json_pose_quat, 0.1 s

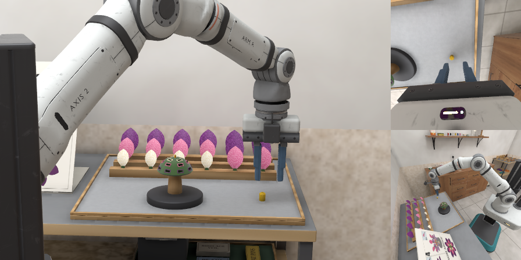R 377 -582 70, 0 0 -100, -40 -92 0, 34. Camera -757 -1 464, 91 -34 -23, -34 -94 1
{"arm": {"position": [0.377, -0.582, 0.070], "rotation": [0.002, 0.979, -0.205, 0.002], "gripper": 0.034}}

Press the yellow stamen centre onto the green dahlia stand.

{"arm": {"position": [0.386, -0.577, 0.056]}}
